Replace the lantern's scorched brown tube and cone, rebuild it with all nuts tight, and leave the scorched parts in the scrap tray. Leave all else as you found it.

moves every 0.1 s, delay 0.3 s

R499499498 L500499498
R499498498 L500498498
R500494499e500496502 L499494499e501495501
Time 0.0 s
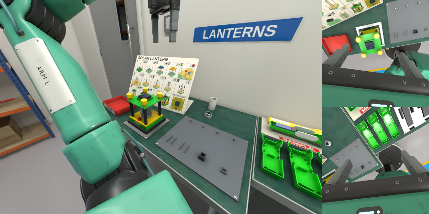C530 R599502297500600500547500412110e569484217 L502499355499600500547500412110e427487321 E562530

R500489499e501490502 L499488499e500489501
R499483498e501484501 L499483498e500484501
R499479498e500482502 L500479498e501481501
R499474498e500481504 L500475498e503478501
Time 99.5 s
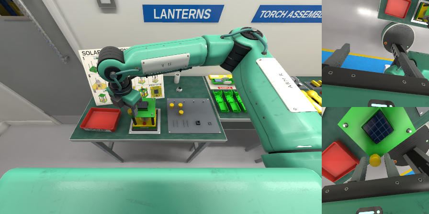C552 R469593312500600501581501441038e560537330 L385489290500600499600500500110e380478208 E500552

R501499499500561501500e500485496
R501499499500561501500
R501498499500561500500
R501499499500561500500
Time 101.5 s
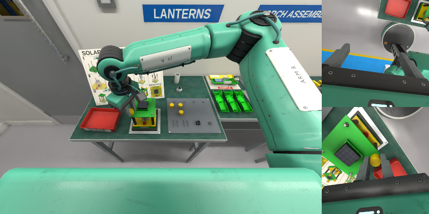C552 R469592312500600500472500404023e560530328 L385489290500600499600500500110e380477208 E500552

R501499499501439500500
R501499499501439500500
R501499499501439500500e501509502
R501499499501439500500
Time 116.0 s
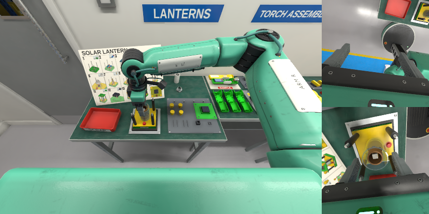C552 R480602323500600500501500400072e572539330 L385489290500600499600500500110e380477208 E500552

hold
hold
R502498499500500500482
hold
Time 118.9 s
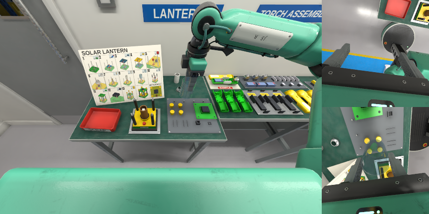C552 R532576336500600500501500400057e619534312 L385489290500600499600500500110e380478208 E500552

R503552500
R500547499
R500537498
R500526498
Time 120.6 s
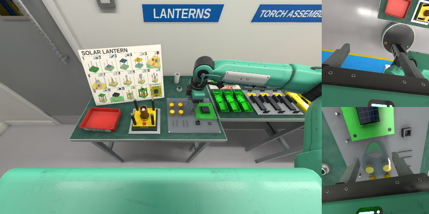C552 R541612338500600500501500400072e628552307 L385489290500600499600500500110e380477208 E500552

R497478515500486500500e491487506
R495491527500472500468
R493503539500460500500
R492508546500453500500
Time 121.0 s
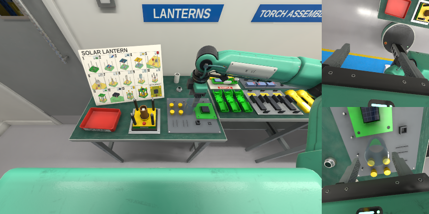C552 R541602339500600500502500400072e628547307 L385489290500600499600500500110e380477208 E500552

R491510547500449500500
R491510547501448501500
R492509548501448501500e471505518
R492511546501450500500
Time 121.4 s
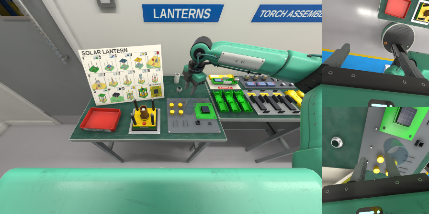C552 R538601355500600499553499415040e621548313 L385489290500600499600500500110e380477208 E500552

R493518539501460500500
R495525529501472500500
R498525515501485500500
R500520505
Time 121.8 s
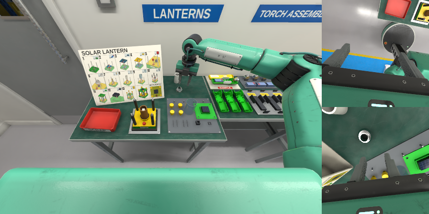C552 R533607377500600499598500481040e606552322 L385489290500600499600500500110e380478208 E500552

R501511500
hold
hold
hold
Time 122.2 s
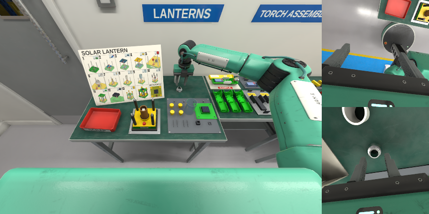C552 R532616383500600499600500500040e603556323 L385489290500600499600500500110e380478208 E500552

L500500498
L497502497500500499500
L492506494501500498500
L488510492501500497500
L484514490501500496500
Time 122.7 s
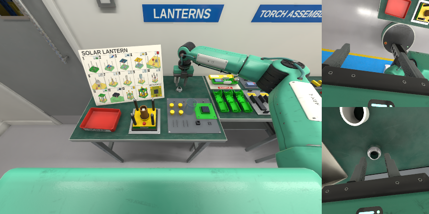C552 R532617383500600500600500500040e603557323 L384489290500600499600500500110e379478207 E500552

L481519490501500495500e482519491
L479524489502501494500e480524489
L479529489502501493500e476529489
L480534491501502492500e473534492
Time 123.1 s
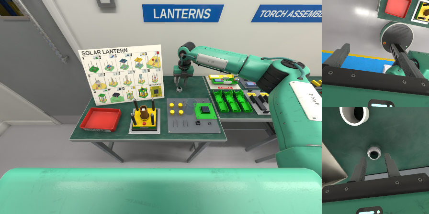C552 R532617383500600500600500500040e603557323 L378495287505600501600495500110e372485204 E500552

L482539494501504491500e471539495
L486544497502506491500
L492546501502507491500
L499548505502509491500e471549508
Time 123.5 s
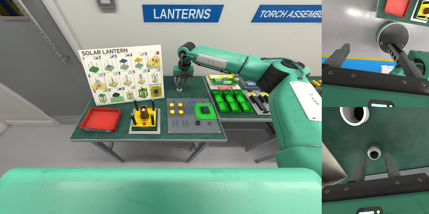C552 R532617383500600500600500500040e604557323 L370506284515599503599485499110e364496200 E500552

L506549510502511491500e471552515
L513548515502514492500e473553522
L521546519502516493500e476552529
L530542522503518494500e479550535
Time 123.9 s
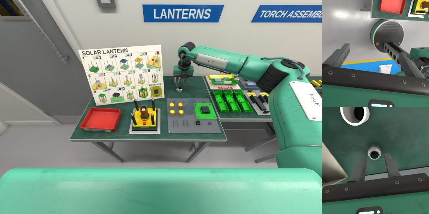C552 R533617383500600500600500500040e604557323 L366529285531595503594470486110e349521201 E500552

L538537523504519495500e483546540
L545532524505520497500e488538548
L550527523505522499500e491532553
L553521521505523500500e496527557
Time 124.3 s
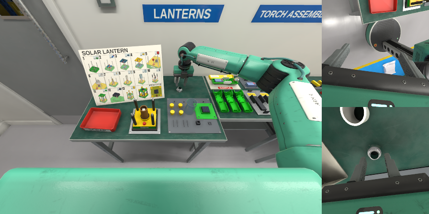C552 R533617383500600500600500500040e604557323 L375549293541591498584461463110e341542214 E500552

L556515517506523501500e500520558
L556512513507523503500
L555508509507522505500
L553506506507522506500
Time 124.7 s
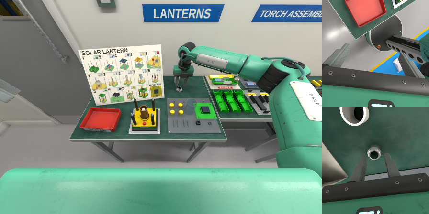C552 R533617383500600500600500500040e604557323 L393559302541591492569463438110e338551231 E500552

L550504502508521507500e514493553
Re498501502 L545503498508520508500e510460530
L541501495508519508500e512458528
L540502493508519509500e517464534
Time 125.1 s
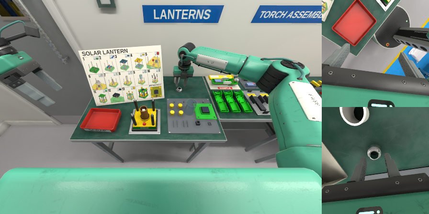C552 R533618383500600500600500500040e604557323 L419565307530595488543476413110e344559264 E500552

L533502494507517509500e518472532
L525502494505514508500e516479527
L520502493505511507500e515481522
L516502493505509506500e513484517
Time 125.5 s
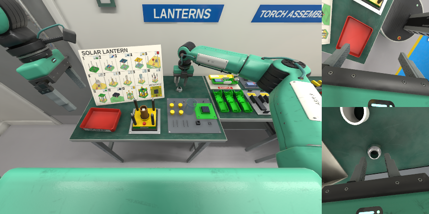C552 R532617383500600500600500500040e604556323 L433565306517598492523488403110e348546274 E500552

L512501494504508505500e512487514
L509500495502506504500e510489511
L506500496502504503500e507492507
L504500498e504496504
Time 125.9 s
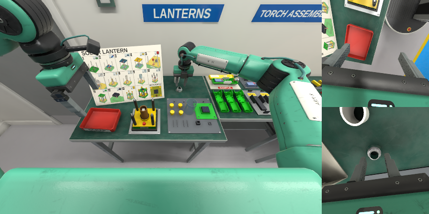C552 R532617383500600500600500500040e604556323 L442567304505600497507497400110e354537283 E500552

hold
hold
hold
hold
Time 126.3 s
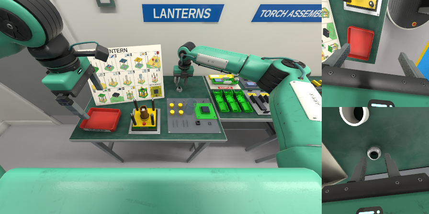C552 R532617383500600500600500500040e603556323 L444567303500600500500500400110e357534286 E500552

hold
L501499498
hold
L501499498
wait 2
L501499499500501500460
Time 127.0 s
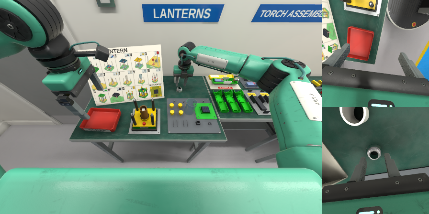C552 R532617383500600500600500500040e604556323 L445567303500600500500500400110e357534286 E500552

L507502502500501500460
L515507507500500500460
L525512512500500500476
L532516516
L538518519
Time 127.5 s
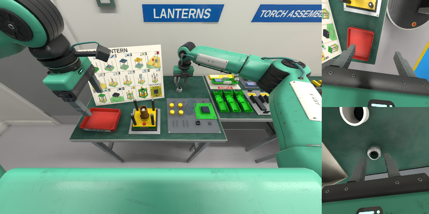C552 R532617383500600500600500500040e604556323 L447568304500600500499500400070e360534289 E500552

L540519520e535501535
L540520520e536501532
L539520519
L536519518
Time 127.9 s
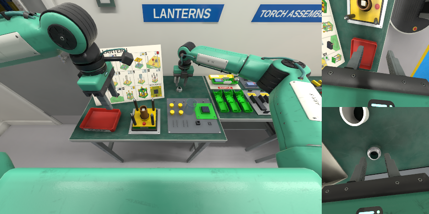C552 R532617383500600500600500500040e604556323 L458574310500600500499500400052e368534300 E500552

L532518516
L520517510500501500500
L509515504
L502508501
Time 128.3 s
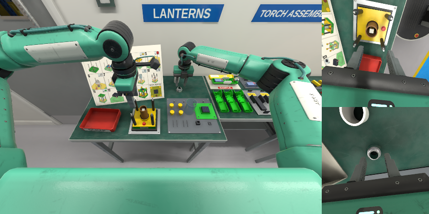C552 R532617383500600500600500500040e603556323 L476584320500600500499500400052e386536315 E500552

L500502499
hold
hold
L499506499
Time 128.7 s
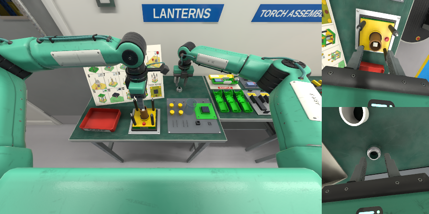C552 R532617383500600500600500500040e604556323 L480589322500600499499499400052e389539316 E500552

L498513498
L497520498
L497523498501500499500
L498524498
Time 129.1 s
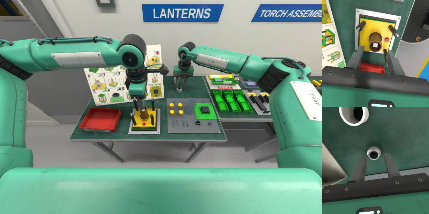C552 R532617383500600500600500500040e603556323 L479592322500600499499499400052e388540317 E500552

L499522499e497509500
L500518499e501508501
L500513499
L500507499
